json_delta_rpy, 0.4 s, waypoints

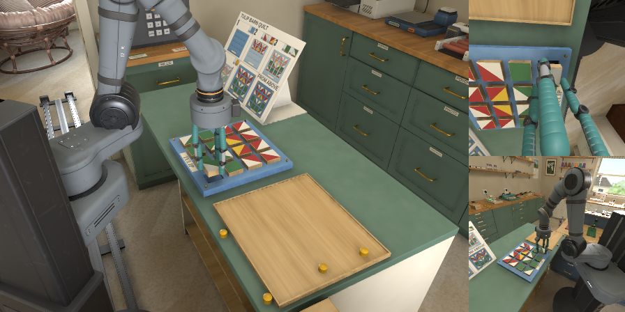R 324 -223 63, 0 0 -100, -100 -5 0, 54. Base. Camera -411 -568 671, 76 29 -58, 36 -93 0

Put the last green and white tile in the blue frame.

{"arm": {"position": {"x": -0.1, "y": 0.6, "z": -2.8}, "rotation": {"roll": 0.1, "pitch": -0.1, "yaw": 0.0}, "grip": 0.34}, "base": {"forward": 0.3, "left": 0.4, "turn_left": 0.0}}
